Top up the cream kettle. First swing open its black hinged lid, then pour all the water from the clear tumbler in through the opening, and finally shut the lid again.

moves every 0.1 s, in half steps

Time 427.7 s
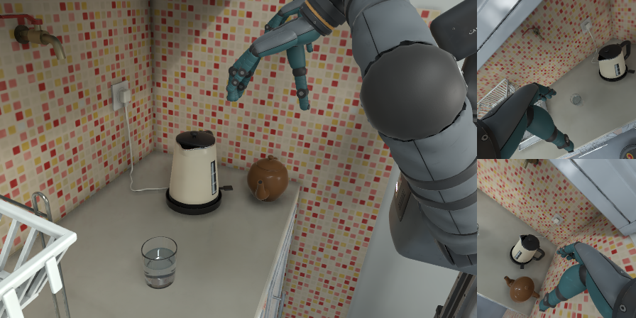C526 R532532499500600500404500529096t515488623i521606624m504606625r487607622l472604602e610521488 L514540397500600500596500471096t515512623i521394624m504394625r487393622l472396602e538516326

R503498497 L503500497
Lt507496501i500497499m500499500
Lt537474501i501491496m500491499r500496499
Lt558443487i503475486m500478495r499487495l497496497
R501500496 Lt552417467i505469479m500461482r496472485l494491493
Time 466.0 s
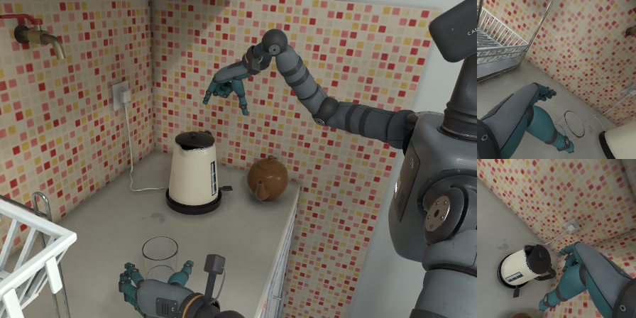C526 R493573485498597522404491527071t515488623i515605624m506544574r490540566l478539559e564572486 L469626383480527594598500521096t515513623i521396625m504394625r488393622l472396602e552603300

hold
hold
hold
hold
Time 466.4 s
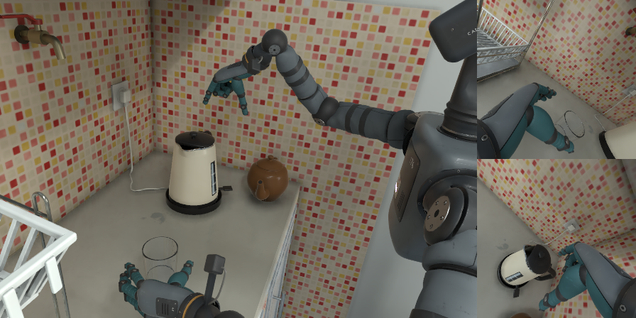C526 R493573485498597522404491527071t515488623i515605624m506544574r490540566l478539559e564572486 L469626383480527594598500521096t515513623i521396625m504394625r488393622l472396602e552603300

hold
hold
hold
hold
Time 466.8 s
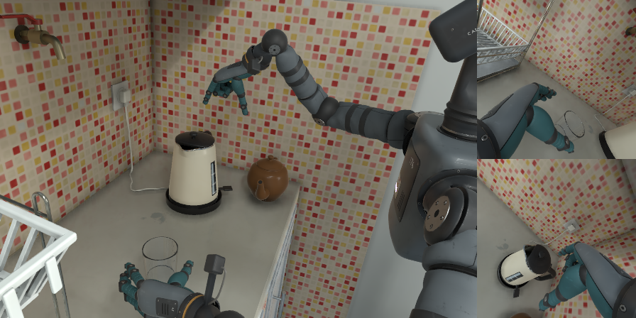C526 R493573485498597522404491527071t515488623i515605624m506544574r490540566l478539559e564572486 L469626383480527594598500521096t515513623i521396625m504394625r488393622l472396602e552603300

hold
hold
hold
hold
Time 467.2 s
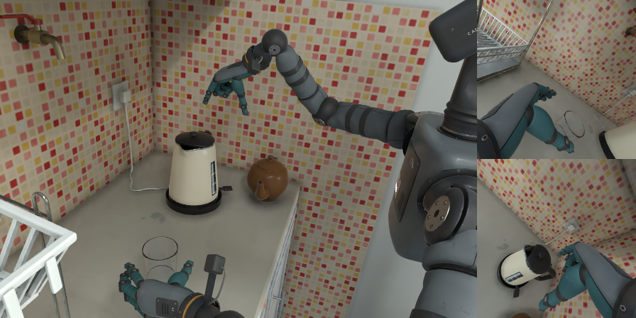C526 R493573485498597522404491527071t515488623i515605624m506544574r490540566l478539559e564572486 L469626383480527594598500521096t515513623i521396625m504394625r488393622l472396602e552603300

hold
hold
hold
hold
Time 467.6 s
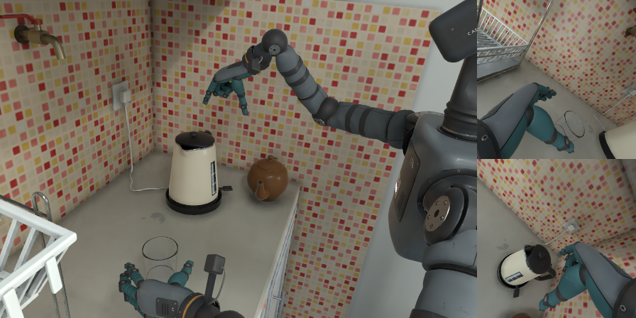C526 R493573485498597522404491527071t515488623i515605624m506544574r490540566l478539559e564572486 L469626383480527594598500521096t515513623i521396625m504394625r488393622l472396602e552603300

hold
hold
hold
hold
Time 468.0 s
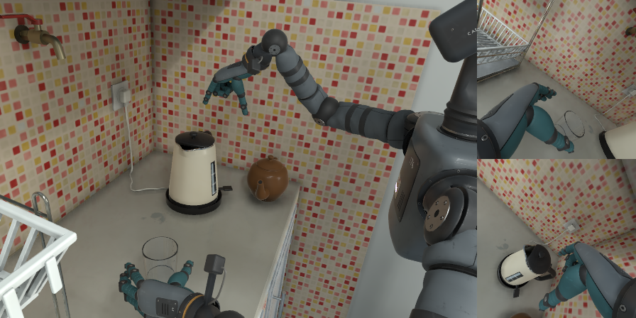C526 R493573485498597522404491527071t515488623i515605624m506544574r490540566l478539559e564572486 L469626383480527594598500521096t515513623i521396625m504394625r488393622l472396602e552603300

hold
hold
hold
hold
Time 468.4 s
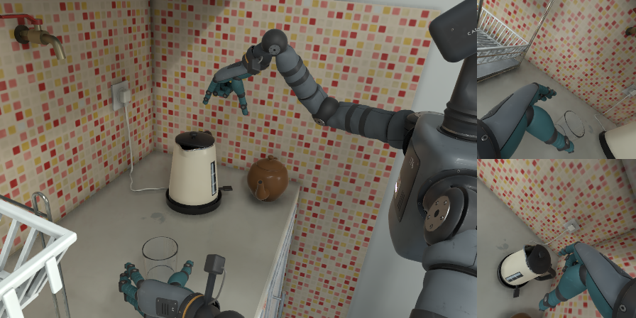C526 R493573485498597522404491527071t515488623i515605624m506544574r490540566l478539559e564572486 L469626383480527594598500521096t515513623i521396625m504394625r488393622l472396602e552603300

hold
hold
hold
hold
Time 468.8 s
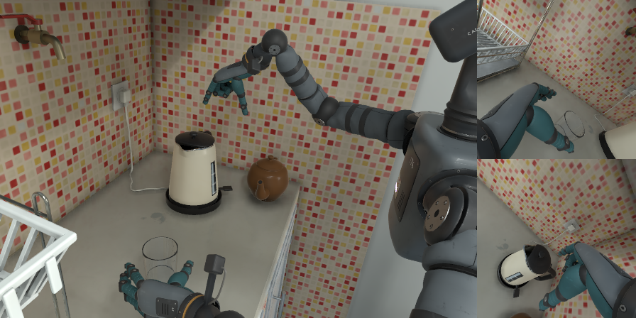C526 R493573485498597522404491527071t515488623i515605624m506544574r490540566l478539559e564572486 L469626383480527594598500521096t515513623i521396625m504394625r488393622l472396602e552603300

hold
hold
hold
hold
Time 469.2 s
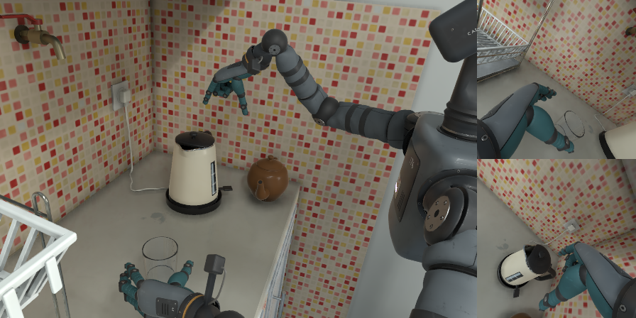C526 R493573485498597522404491527071t515488623i515605624m506544574r490540566l478539559e564572486 L469626383480527594598500521096t515513623i521396625m504394625r488393622l472396602e552603300

hold
hold
hold
hold
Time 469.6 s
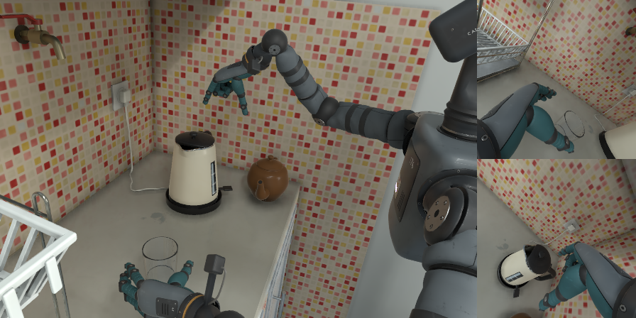C526 R493573485498597522404491527071t515488623i515605624m506544574r490540566l478539559e564572486 L469626383480527594598500521096t515513623i521396625m504394625r488393622l472396602e552603300

done
